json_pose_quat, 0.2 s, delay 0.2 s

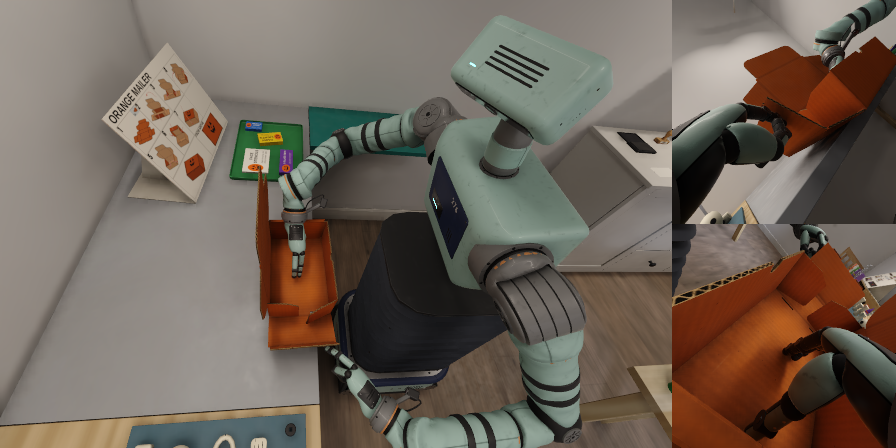R 425 -28 772, 1 3 -100, -1 100 3, 81, tips 12 -11 103, 18 86 105, 3 90 104. L 347 256 795, 55 -50 -67, -49 45 -75, 0, tips 27 -66 79, 23 -87 103, 5 -33 53. Base. Camera 454 410 1486, -16 -61 -78, -99 7 14
{"right": {"position": [0.425, -0.028, 0.772], "rotation": [0.003, -0.007, 1.000, 0.013], "gripper": 0.081, "thumb": [0.012, -0.011, 0.103], "index": [0.018, 0.086, 0.105], "middle": [0.003, 0.090, 0.104]}, "left": {"position": [0.347, 0.256, 0.795], "rotation": [0.165, -0.368, 0.835, -0.375], "gripper": 0.000, "thumb": [0.027, -0.066, 0.079], "index": [0.023, -0.087, 0.103], "middle": [0.005, -0.033, 0.053]}, "base": [0.000, 0.000, 0.000]}

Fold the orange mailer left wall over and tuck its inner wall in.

{"right": {"position": [0.425, -0.029, 0.764], "rotation": [0.000, -0.007, 1.000, 0.005], "gripper": 0.072, "thumb": [0.012, -0.007, 0.105], "index": [0.018, 0.087, 0.106], "middle": [0.003, 0.088, 0.105]}, "left": {"position": [0.375, 0.230, 0.840], "rotation": [0.097, -0.283, 0.901, -0.314], "thumb": [0.028, -0.065, 0.080], "index": [0.025, -0.096, 0.101]}}
